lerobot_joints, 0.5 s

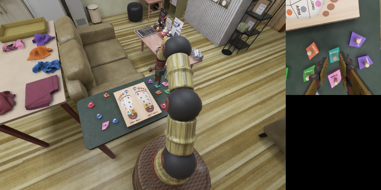R joints 30 40 26 72 0 42 72, 619 -338 79, 0 1 -100, 98 -22 0, 28. Torso joints 287. Base. Camera 42 150 967, 48 -28 -83, -50 -87 0
{"j1.pos": 30.0, "j2.pos": 40.4, "j3.pos": 25.8, "j4.pos": 71.8, "j5.pos": 0.3, "j6.pos": 41.9, "j7.pos": 72.4, "grip.pos": 21, "t1.pos": 286.7, "forward.pos": 0.0, "left.pos": 0.0, "turn_left.pos": 0.0}

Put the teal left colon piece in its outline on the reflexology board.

{"j1.pos": 30.5, "j2.pos": 41.7, "j3.pos": 25.7, "j4.pos": 70.7, "j5.pos": 0.2, "j6.pos": 41.4, "j7.pos": 71.7, "grip.pos": 21, "t1.pos": 286.7, "forward.pos": 0.0, "left.pos": 0.1, "turn_left.pos": 0.0}
